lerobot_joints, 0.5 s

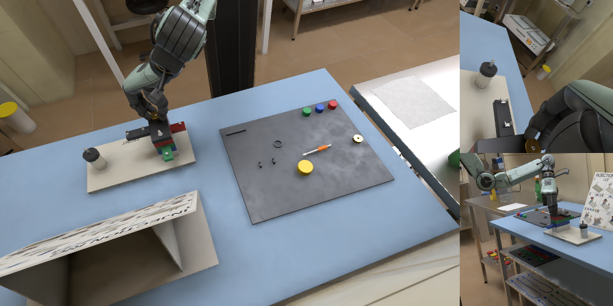R joints -9 18 86 -38 -113 98, 570 -47 133, 0 0 -100, -20 -98 0, 16, tips 18 39 149, 31 74 150, 8 73 149, -14 51 68. Torso joints 839. Base. Camera 936 246 600, -51 -14 -85, -20 98 -4
{"j1.pos": -8.8, "j2.pos": 18.0, "j3.pos": 85.7, "j4.pos": -37.7, "j5.pos": -113.1, "j6.pos": 97.9, "grip.pos": 14, "thumb_x.pos": 18.0, "thumb_y.pos": 38.9, "thumb_z.pos": 148.9, "index_x.pos": 31.4, "index_y.pos": 74.2, "index_z.pos": 150.3, "middle_x.pos": 8.0, "middle_y.pos": 72.9, "middle_z.pos": 149.5, "ring_x.pos": -13.6, "ring_y.pos": 51.3, "ring_z.pos": 67.5, "t1.pos": 839.3, "forward.pos": 0.0, "left.pos": 0.0, "turn_left.pos": 0.0}

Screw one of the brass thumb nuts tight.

{"j1.pos": -8.9, "j2.pos": 16.2, "j3.pos": 88.2, "j4.pos": -38.2, "j5.pos": -110.3, "j6.pos": 93.0, "grip.pos": 19, "thumb_x.pos": 18.2, "thumb_y.pos": 34.2, "thumb_z.pos": 149.1, "index_x.pos": 31.5, "index_y.pos": 78.2, "index_z.pos": 150.3, "middle_x.pos": 7.9, "middle_y.pos": 77.4, "middle_z.pos": 149.6, "ring_x.pos": -13.6, "ring_y.pos": 51.3, "ring_z.pos": 67.5, "t1.pos": 839.2, "forward.pos": 0.0, "left.pos": 0.0, "turn_left.pos": 0.0}
